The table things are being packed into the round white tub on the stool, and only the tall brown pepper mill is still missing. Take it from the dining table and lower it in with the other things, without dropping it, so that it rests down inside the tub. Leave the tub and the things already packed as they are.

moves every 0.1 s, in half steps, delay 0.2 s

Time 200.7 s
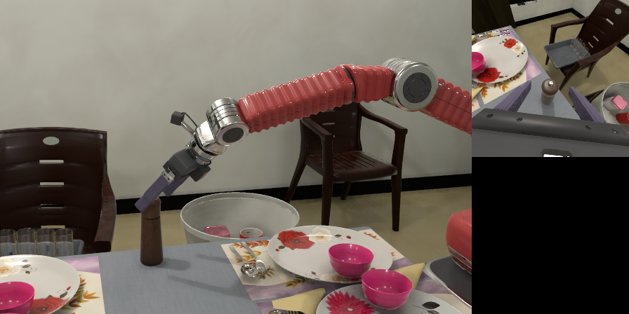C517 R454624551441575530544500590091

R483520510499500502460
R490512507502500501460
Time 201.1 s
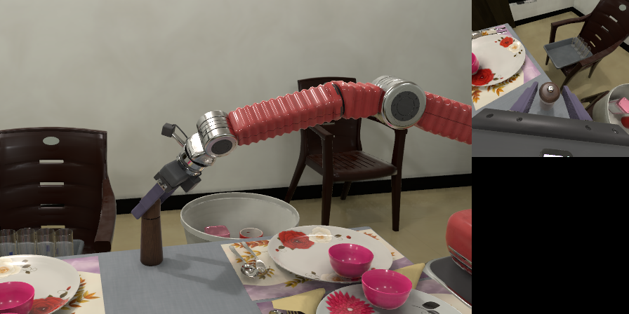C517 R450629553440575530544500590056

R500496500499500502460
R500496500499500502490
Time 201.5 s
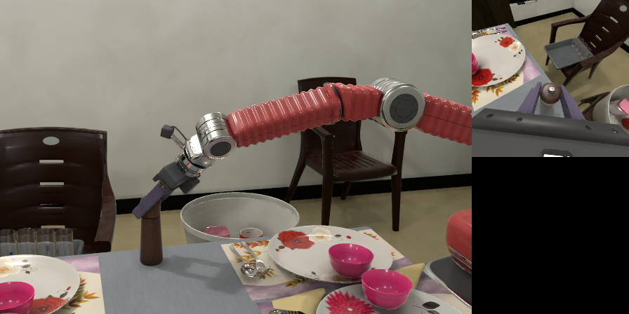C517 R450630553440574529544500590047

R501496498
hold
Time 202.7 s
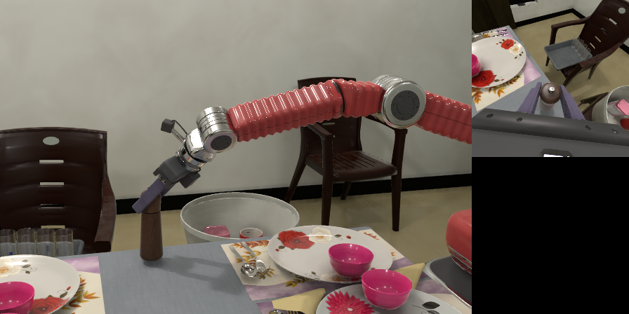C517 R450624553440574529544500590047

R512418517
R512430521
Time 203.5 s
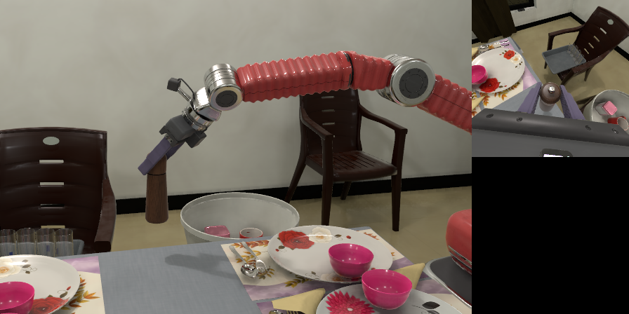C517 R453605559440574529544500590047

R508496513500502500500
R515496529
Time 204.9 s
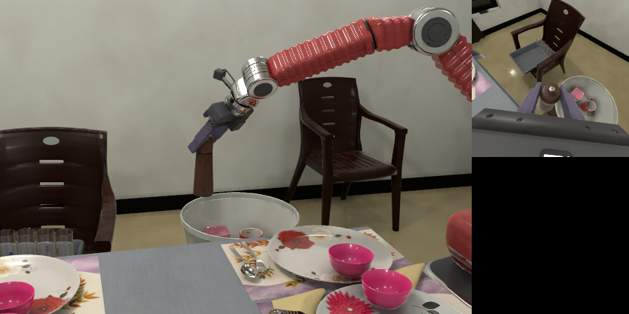C517 R483604610450574544566500575047

R563502603501522498500
R561508601498520499500
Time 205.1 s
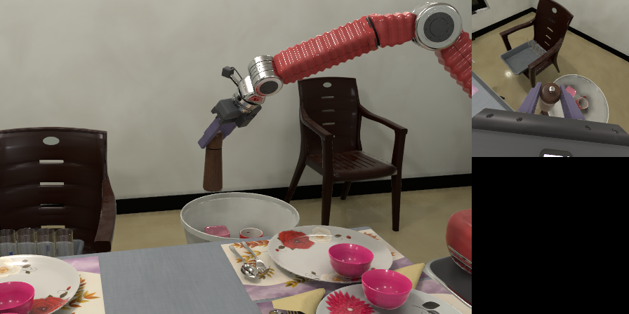C517 R489605621453574548572500570047

R560518600500520500500
R558532596500520500500
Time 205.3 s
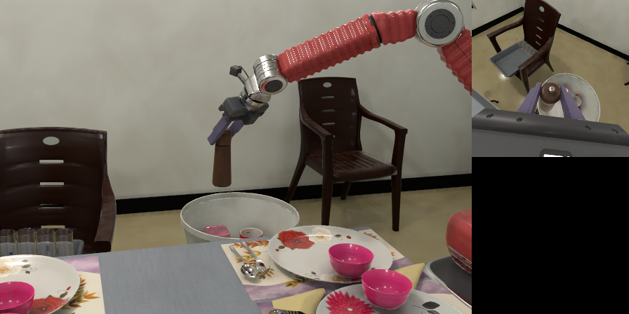C517 R496606631457575551577500564047

R553552585500518500500
R546570575500516500500
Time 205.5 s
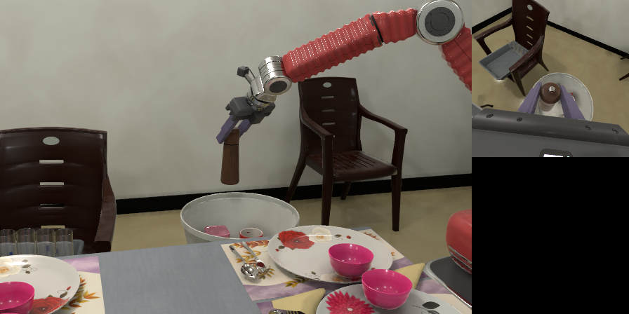C517 R501609641461574554581500559047

R535586559501514498500
R527600543501514498500
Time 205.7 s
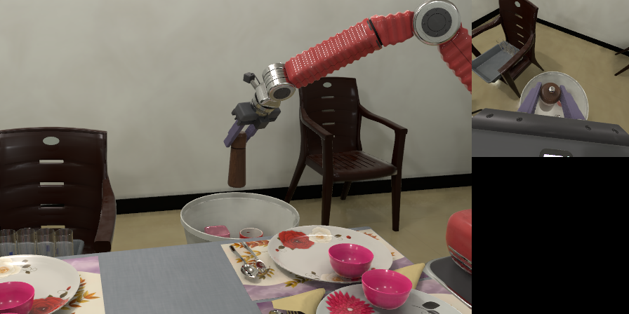C517 R506616649463574556584501554047

R518606526500512500500
R510610513500508500500
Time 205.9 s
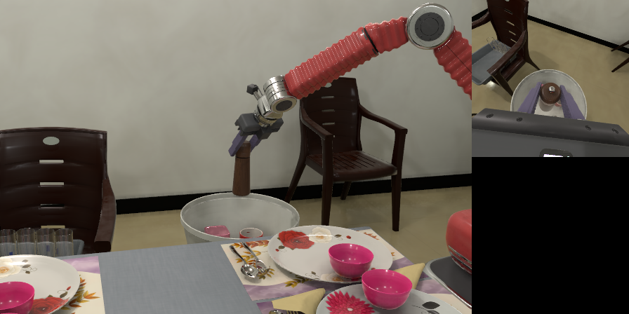C517 R509627654467574558587500550047

R505610504
R503606500
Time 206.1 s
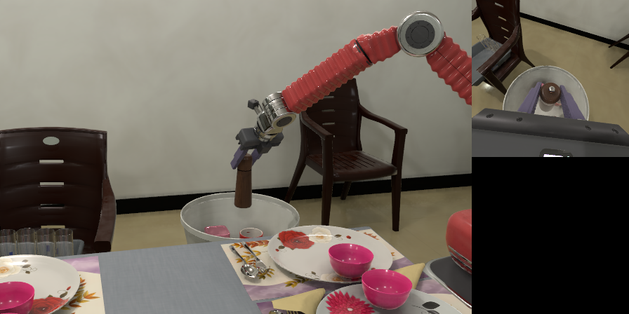C517 R510638656469574559588500547047

R501600498
R501596498
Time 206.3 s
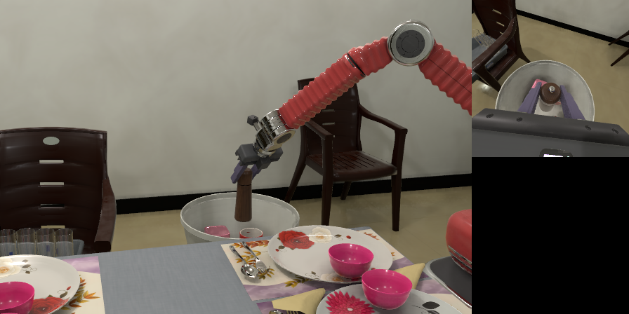C517 R511650656469574559588500547047

R501592498
R501586498
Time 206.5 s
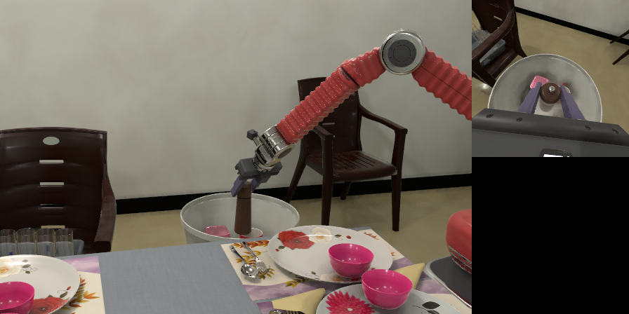C517 R511660656469574559588500547047

R500578500
R502572501
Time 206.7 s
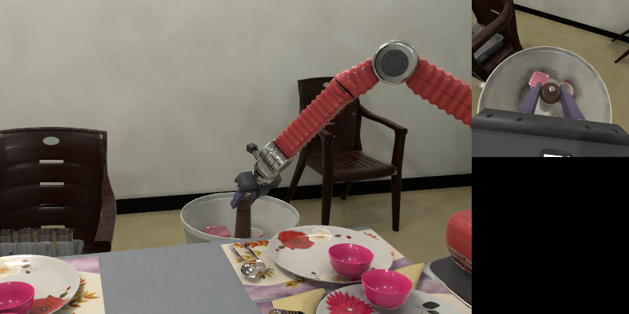C517 R511670656469574559588500547047

R502564501
R501552498
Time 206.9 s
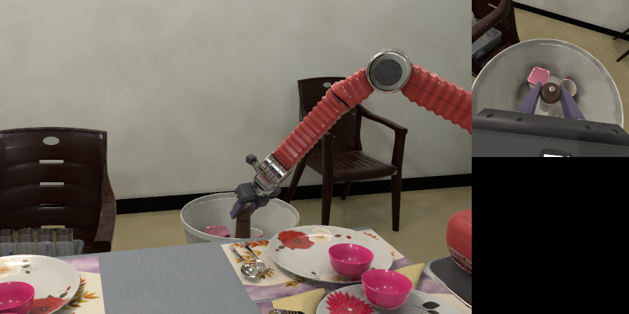C517 R511678656469574559588500547047

R501538498
R501524498
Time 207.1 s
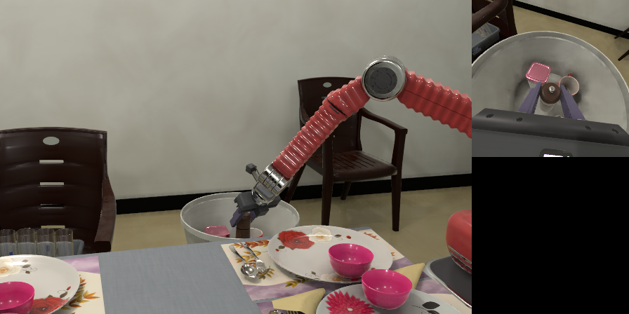C517 R511684656469574559588500547047

R500510500
hold
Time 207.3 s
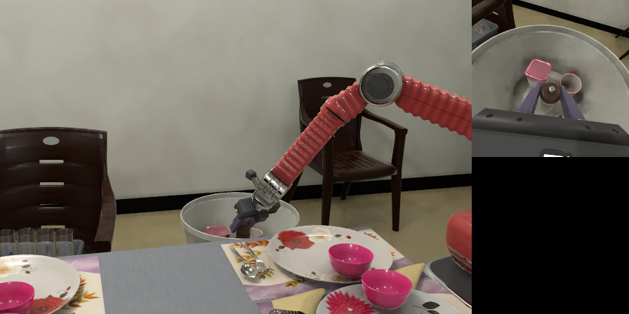C517 R511687656469574559588500547047

hold
hold
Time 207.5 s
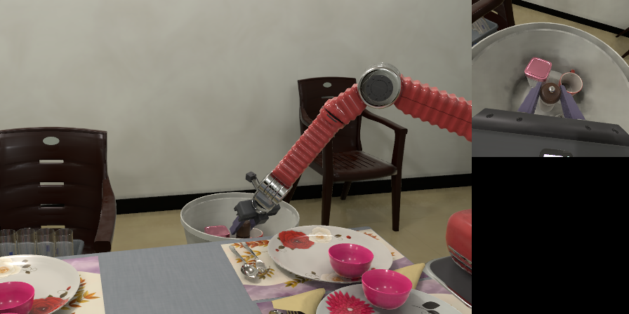C517 R511688656469574559588500547047

R502498501
R502504501
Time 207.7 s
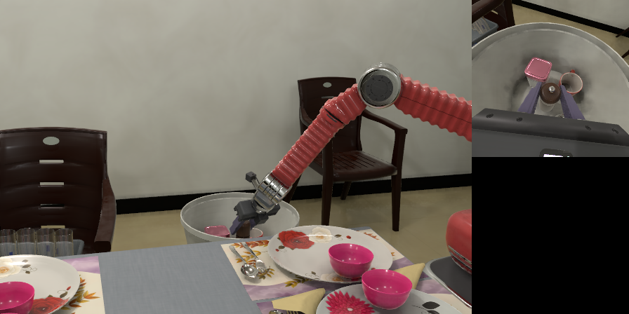C517 R511688656469574559588500547047

R500508500
R501508498
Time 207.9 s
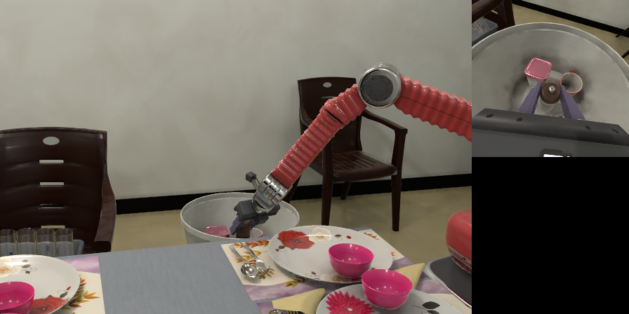C517 R511688656469574559588500547047

R501508498
R500508500
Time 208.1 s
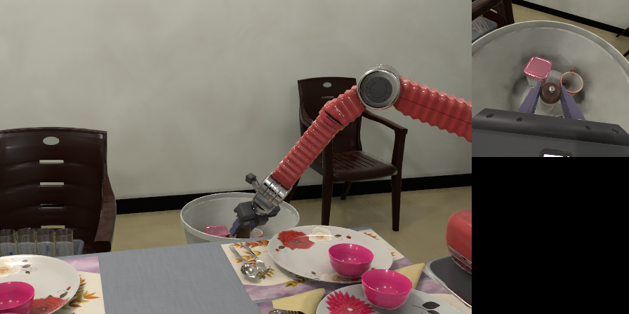C517 R511689656469574559588500547047

R500510500
R500508500
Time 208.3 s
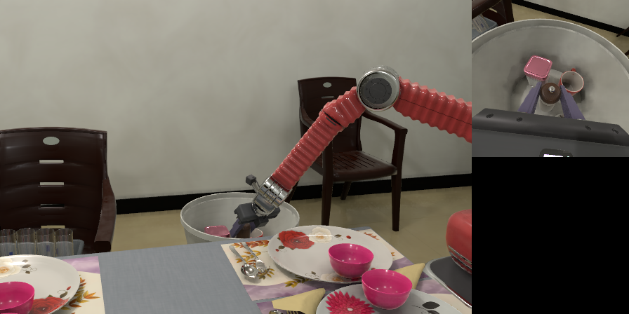C517 R511691656469574559588500547047

R501496498
hold
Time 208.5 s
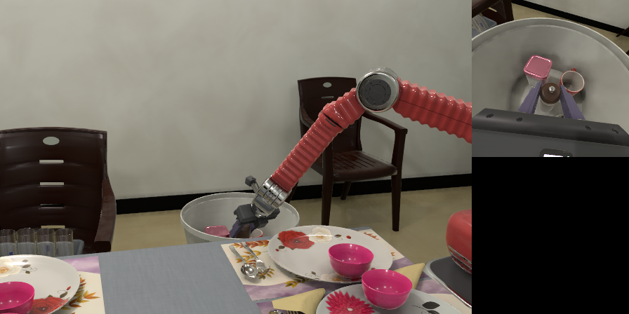C517 R510691656469574560588499547047

R500496503
hold
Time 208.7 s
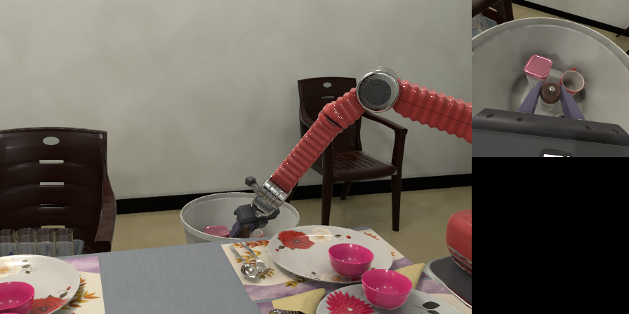C517 R511691656469574559588500547047

hold
hold
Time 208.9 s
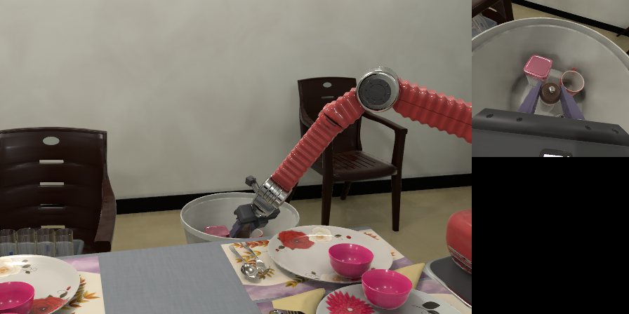C517 R511691656469574559588500547047

R501498498500500500535
hold
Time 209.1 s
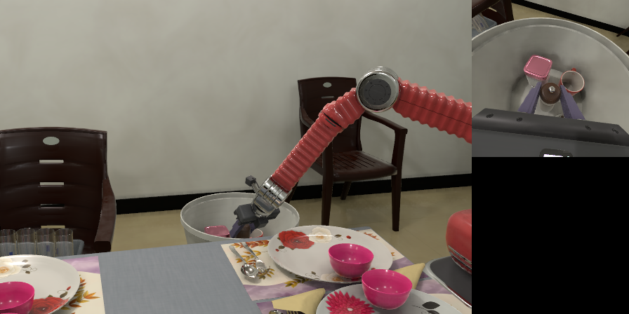C517 R511691656469574559588500547047

hold
hold
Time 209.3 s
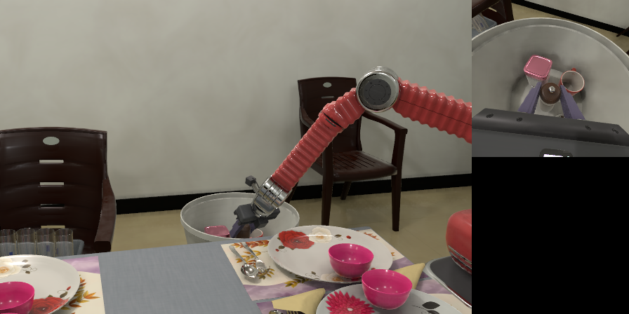C517 R511691656469574559588500547047

hold
hold
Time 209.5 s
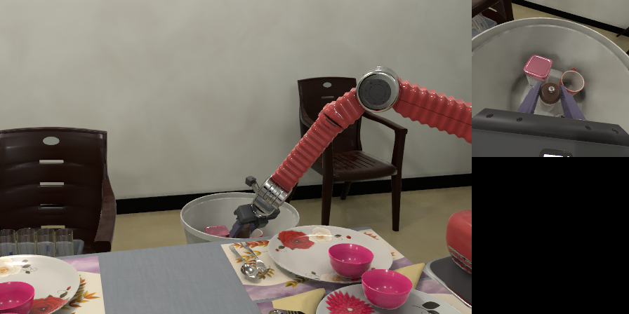C517 R511691656469574559588500547057

hold
hold
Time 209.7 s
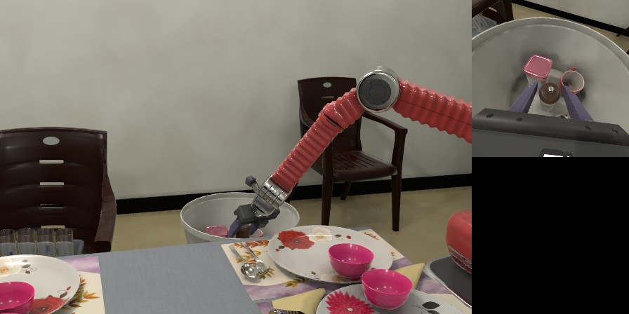C517 R511691656469574559588500547075

R502496501
R501488498
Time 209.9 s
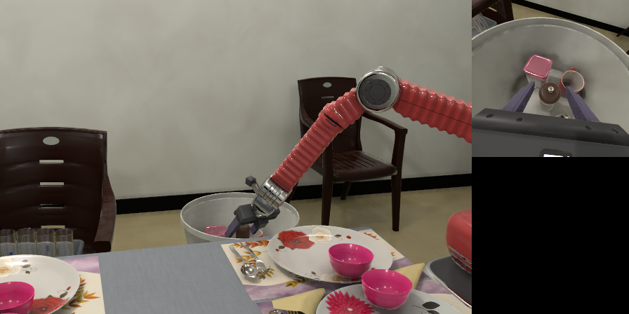C517 R511691656469574559588500547082

R502478497
R503464492
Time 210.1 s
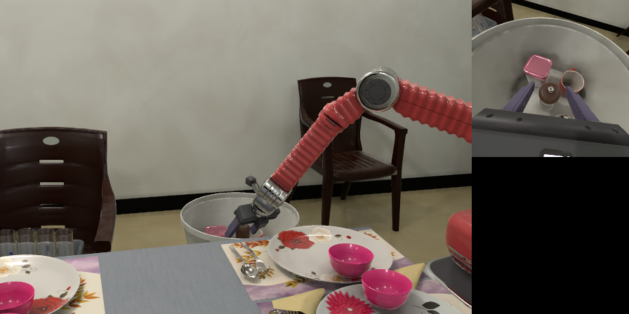C517 R511690656469574559588500547082

R506452492
R508434486
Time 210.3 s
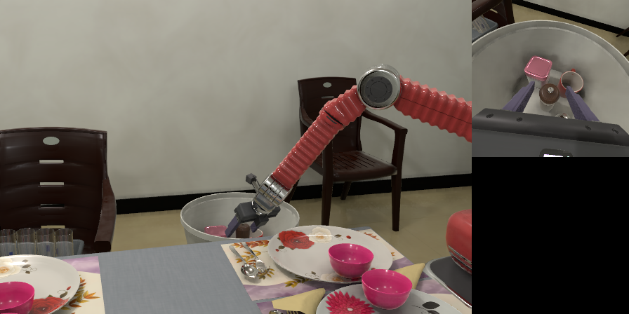C517 R511687655469574559588500547082

R512420481
R514406475
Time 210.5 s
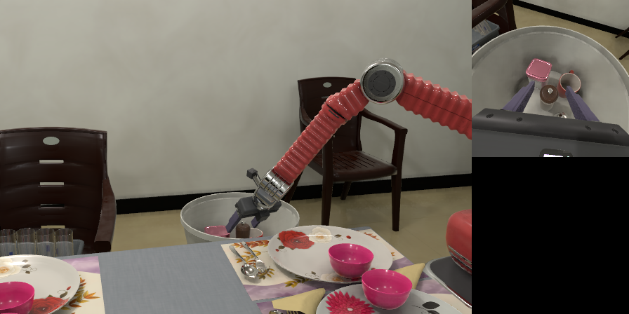C517 R512681654469574559588500547082

R516402472
R519404469
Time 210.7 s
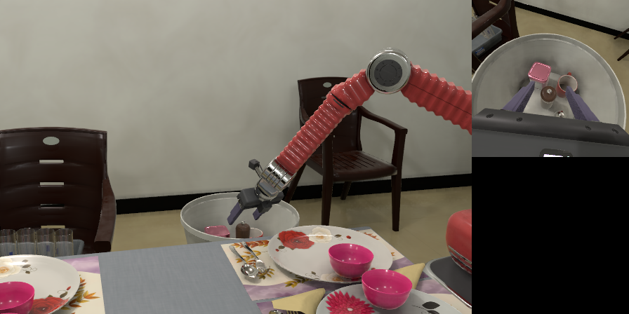C517 R513672651468574559588500547082

R517412468
R515426474
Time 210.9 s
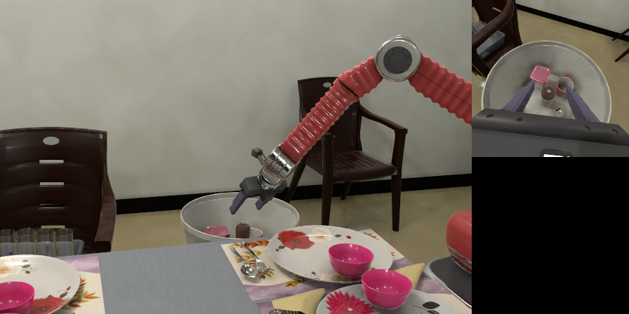C517 R515662648468574559588500547082

R513442480
R509460484
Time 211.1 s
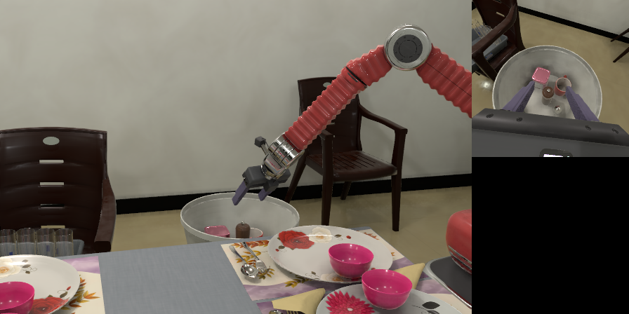C517 R516654645468574559588500547082

R506474489
R504488495
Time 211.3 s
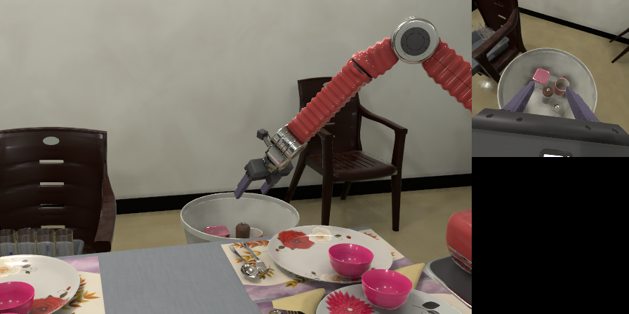C517 R517650643469574559588500547082

hold
hold
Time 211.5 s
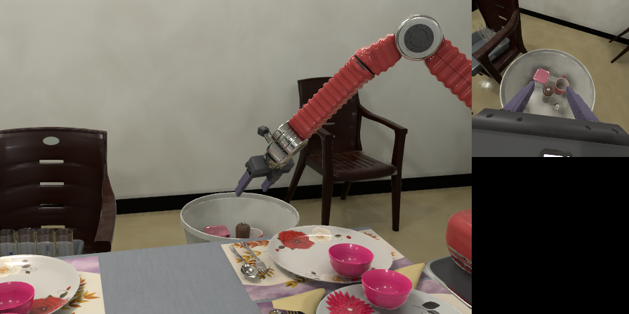C517 R518648643469574559588500547082

hold
hold
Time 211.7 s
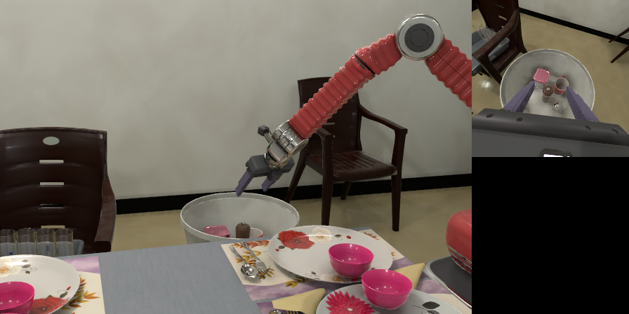C517 R518648643469574559588500547082

hold
hold
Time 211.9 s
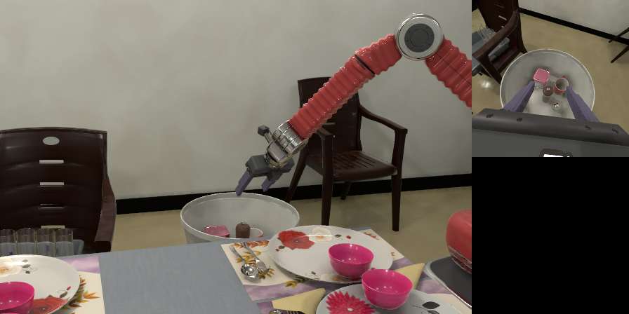C517 R518648643469574559588500547082

hold
hold
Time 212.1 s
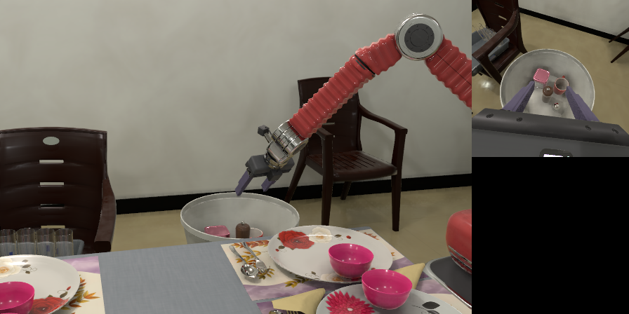C517 R518648643469574559588500547082

hold
hold
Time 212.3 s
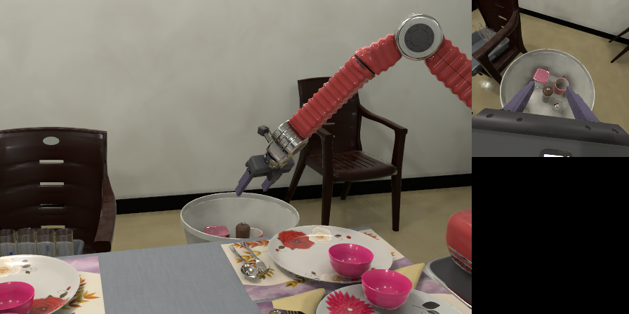C517 R518648643469574559588500547082

done
